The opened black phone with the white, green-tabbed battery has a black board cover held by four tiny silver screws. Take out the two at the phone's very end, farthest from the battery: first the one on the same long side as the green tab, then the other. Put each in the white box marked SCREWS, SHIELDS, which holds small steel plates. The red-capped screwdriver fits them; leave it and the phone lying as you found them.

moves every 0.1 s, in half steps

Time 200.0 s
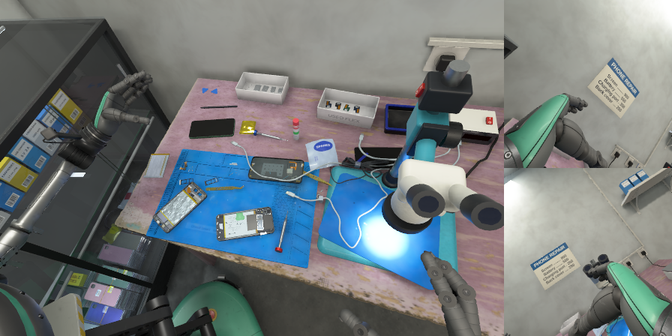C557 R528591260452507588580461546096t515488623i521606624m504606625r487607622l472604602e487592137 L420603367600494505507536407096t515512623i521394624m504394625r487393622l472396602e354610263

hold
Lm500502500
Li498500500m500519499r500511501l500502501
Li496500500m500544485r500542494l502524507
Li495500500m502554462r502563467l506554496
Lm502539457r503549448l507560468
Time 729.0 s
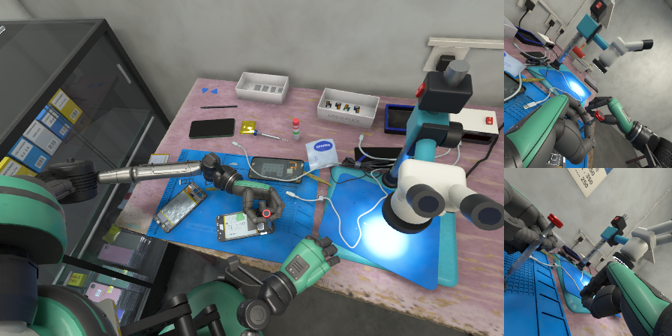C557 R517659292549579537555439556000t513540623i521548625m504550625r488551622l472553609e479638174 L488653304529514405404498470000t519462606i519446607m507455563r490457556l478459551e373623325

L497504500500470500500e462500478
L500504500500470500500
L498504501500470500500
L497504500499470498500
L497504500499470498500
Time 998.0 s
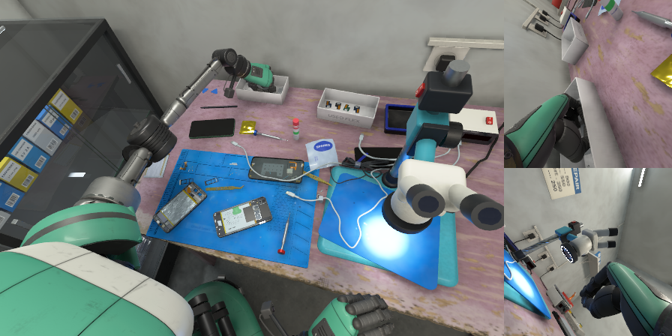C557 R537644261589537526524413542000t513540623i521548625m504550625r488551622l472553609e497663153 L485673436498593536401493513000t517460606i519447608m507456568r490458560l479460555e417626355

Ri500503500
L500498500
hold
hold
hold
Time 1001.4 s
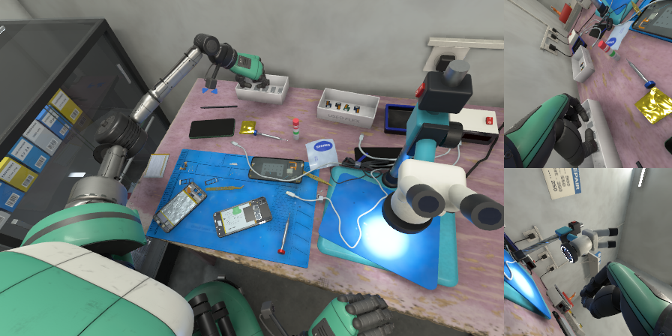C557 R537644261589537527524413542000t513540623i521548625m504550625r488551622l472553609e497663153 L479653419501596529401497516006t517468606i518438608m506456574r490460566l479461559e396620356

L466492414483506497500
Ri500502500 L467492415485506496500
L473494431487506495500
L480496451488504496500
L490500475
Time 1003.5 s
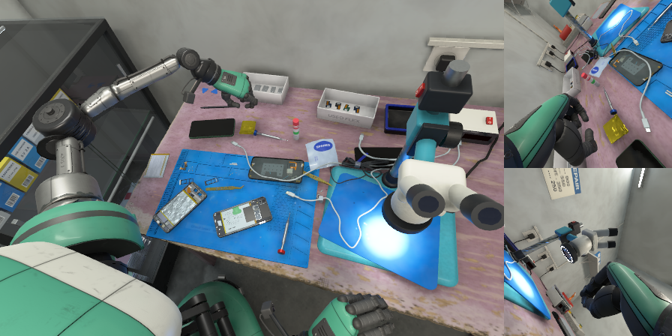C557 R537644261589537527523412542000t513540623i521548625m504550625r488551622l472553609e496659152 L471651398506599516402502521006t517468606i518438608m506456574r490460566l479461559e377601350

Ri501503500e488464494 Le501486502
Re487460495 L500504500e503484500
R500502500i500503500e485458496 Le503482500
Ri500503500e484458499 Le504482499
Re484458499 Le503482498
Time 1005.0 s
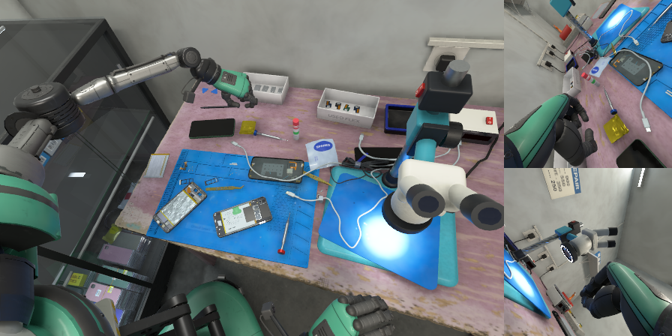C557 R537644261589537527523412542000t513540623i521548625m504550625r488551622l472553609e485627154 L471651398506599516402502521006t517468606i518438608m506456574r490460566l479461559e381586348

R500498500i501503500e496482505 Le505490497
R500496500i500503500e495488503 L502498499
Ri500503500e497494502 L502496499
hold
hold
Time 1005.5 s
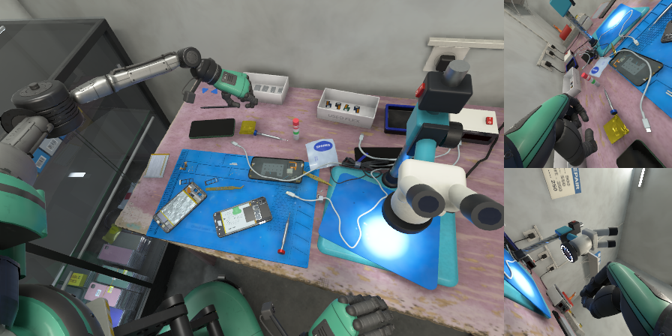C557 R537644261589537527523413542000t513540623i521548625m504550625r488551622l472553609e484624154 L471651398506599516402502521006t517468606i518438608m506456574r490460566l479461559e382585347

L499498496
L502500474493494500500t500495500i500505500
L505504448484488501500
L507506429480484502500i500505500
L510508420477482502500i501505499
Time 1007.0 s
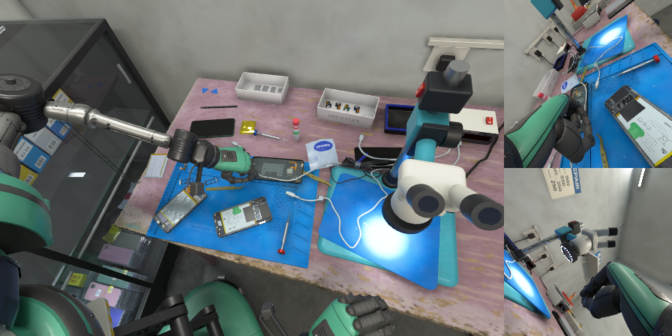C557 R537644261589537527523413542000t513540623i521548625m504550625r488551622l472553609e485624154 L469664338499600503402499481000t518460606i520449607m506456571r490460563l479461557e371577346

L497526458507492500500t500498499m500500497r500499498l500499498
L500528483i500502499r500499498
L499528496
L499526498
Ri500502500 L498516501i500501499
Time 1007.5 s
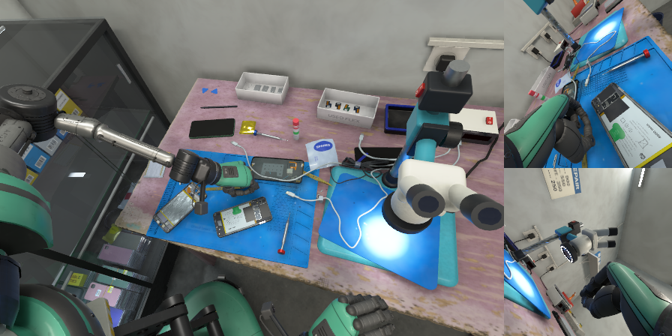C557 R537644261589537527523413542000t513540623i521548625m504550625r488551622l472553609e485624154 L469672334499600505402500478000t518460606i519449607m506456569r490459561l478460555e372584345

L500504500
Lt500499499
hold
Ri501503500
Ri501503500 L499502498
Ri500503500 L498504494
Ri500503500 L499504491t500498499
L499504491
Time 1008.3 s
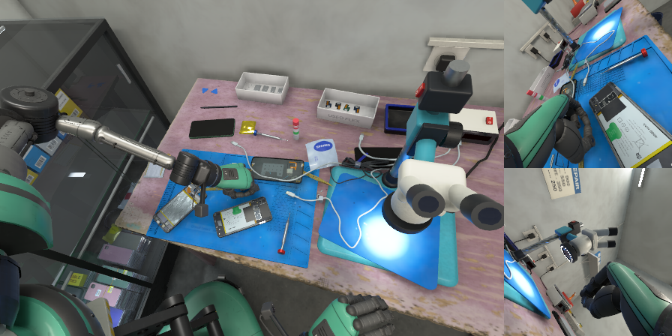C557 R537644261589537527523413542000t513540623i521548625m504550625r488551622l472553609e485624154 L469673333499600505402500478000t517461606i519449607m506456569r490459561l478460555e372585345

L498504494
L498504494
L499504491
L500502490
L500500490
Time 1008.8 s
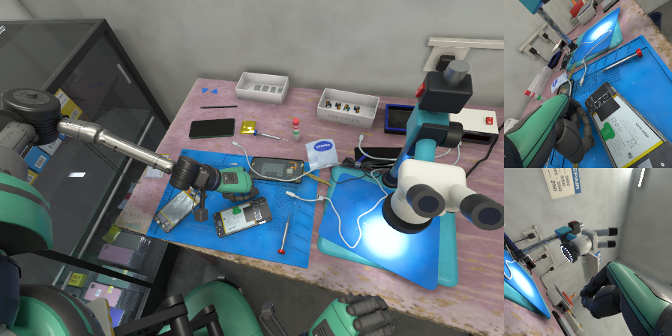C557 R537644261589537527523413542000t513540623i521549625m504550625r488551622l472553609e485624154 L469674331499600505402500478000t517461606i519449607m506456569r490459561l478460555e372586344

L500500490
Ri500502500 L503500490
L504498492
L506498491
L506500491
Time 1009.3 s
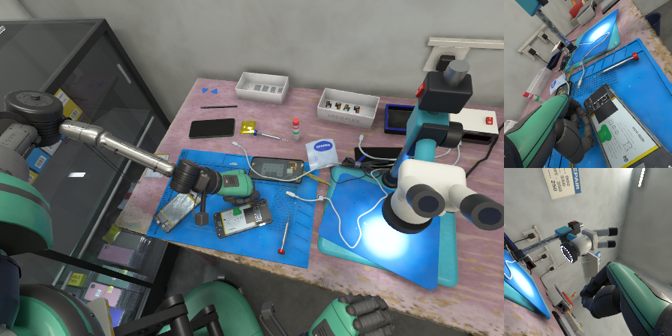C557 R537644261589537527523413542000t513540623i521548625m504550625r488551622l472553609e485624154 L469674329499600505402500478000t517461606i519449607m506456569r490459561l478460555e373587344

Ri501503500 L506500491
Ri501503500 L504498492
L504498492i500502499
Ri500503500 L506500491
Ri500503500 L506500491
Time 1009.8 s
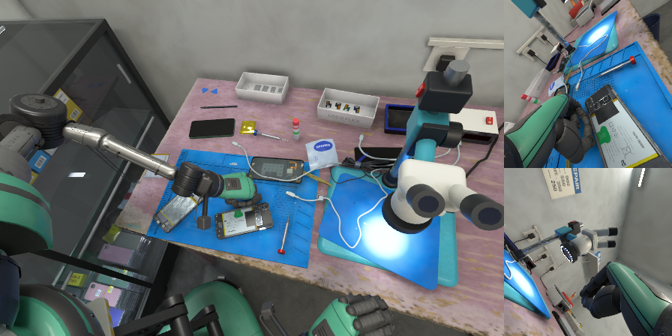C557 R537644261589537527523413542000t513540623i521548625m504550625r488551622l472553609e485624154 L471674326499600505402500478000t517461606i519449607m506456569r490459561l478460555e374589344

L504500492t501497499i501503499m500500499
L506498491i500502499r500499499l500500499
L505498489t500498499e507500503
L506500491
L504500492502500499500l501500500
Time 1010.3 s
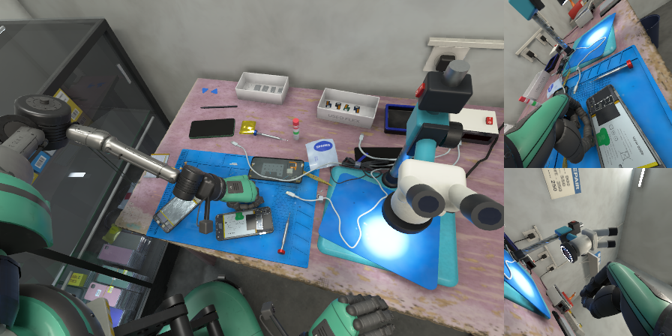C557 R537644261589537527523413542000t513540623i521548625m504550625r488551622l472553609e485624154 L472674324499600505402500478000t517460606i519449607m506456568r490458560l478460555e376590344

Ri500502500
L500500497
hold
hold
Rt502502500i501503500m500501500r500501500l500501500 L499482508t501498500i500502500
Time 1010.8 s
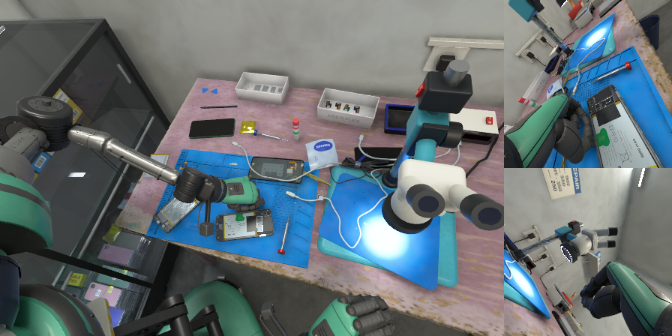C557 R537644261589537527523413542000t513540623i521548625m504550625r488551622l472553609e485624154 L473674323499600505402500478000t517460606i519449607m506456568r490458560l479460555e376591344

Rt501488503i501517504m499513504r499513503l497512503 L499464516497500500500t501507509i498492510m500500502r500501501l500500501
Rt501464504i503541504m499532505r499531505l495531501 L501452529494500499500t501530519i495467519m500500504r500502503l500501502
Rt501450499i501554498m500549500r500550500l499541496 L503448539489500498500t500548515i496450513m500500505r500501505l501502503
Rt501461495i499539495m501537497r501539497l503536491 L504440548485500496500t499538507i498461504m500500505l501501503
Rt501480495i498521494m501521496 L506434554482500495500t497522499i501479498m500500503r500500502l500500502
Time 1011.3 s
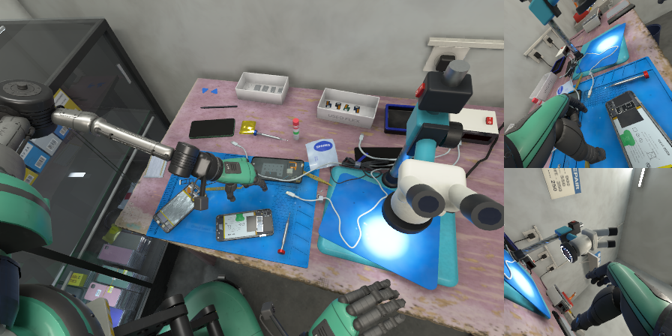C557 R537644261589537527523413542090t515493625i522599626m504597628r487599624l470596607e485624154 L473661332501600498402501478060t517504625i514401625m506457573r490460565l479462558e372580346

Rt500493498m500510497r500508497l502508495 L506434557480500497500t498508498r500500501
Rt500498500i500504499m500505499 L507434556480500497500l500500501
L507434556480500497500
L506434554482500495500
Rt500501500 L505446545486500498500
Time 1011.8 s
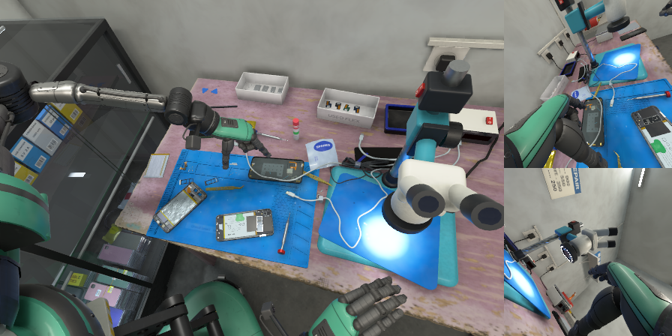C557 R537644261589537527523413542096t515487623i521606624m504606625r487607621l472601604e485624154 L475644345505598482402500478071t516512623i515396624m506457574r490460566l479461559e369570346

Ri500499500 L503460532489500498500
Rt500501500 L503478518492500499500
hold
hold
L499500498
hold
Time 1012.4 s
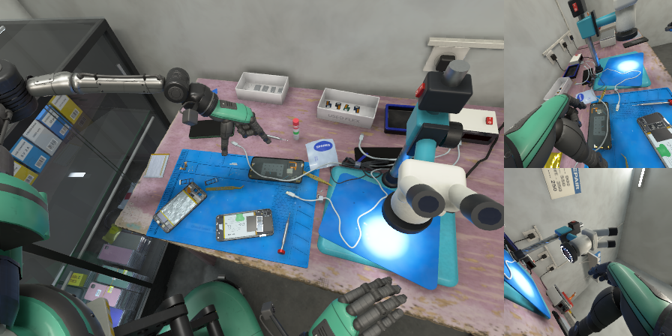C557 R537644261589537527523413542096t515488623i521605624m504606625r487607621l472601604e485624154 L476637351506597475402500478071t516512623i515396624m506457574r490460566l479461559e369569346

hold
hold
L499500498
hold
hold
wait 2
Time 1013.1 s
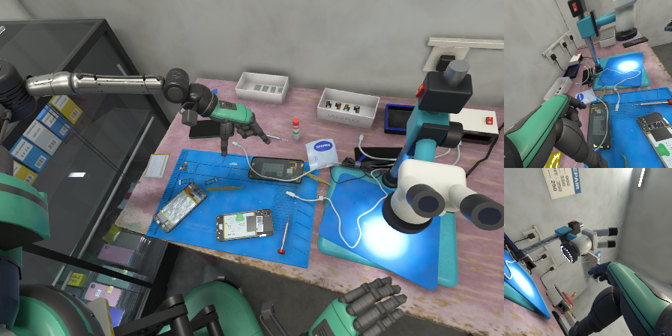C557 R537644261589537527523413542096t515488623i521605624m504606625r487607621l472601604e485624154 L476637351506597475402500478071t516512623i515396624m506457574r490460566l479461559e369569346

L500500500
hold
hold
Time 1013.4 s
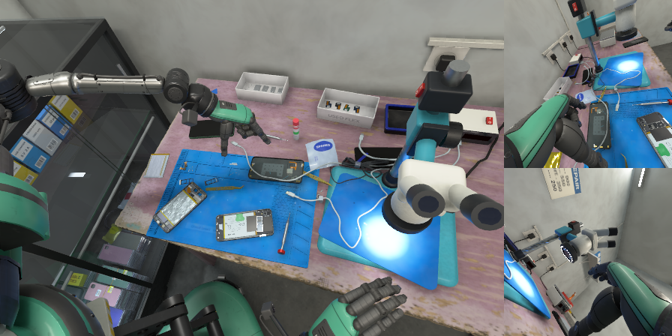C557 R537644261589537527523413542096t515488623i521605624m504606625r487607621l472601604e485624154 L476637351506597475402500478071t516512623i515396624m506457574r490460566l479461559e369569346

hold
hold
hold
hold
hold
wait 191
done
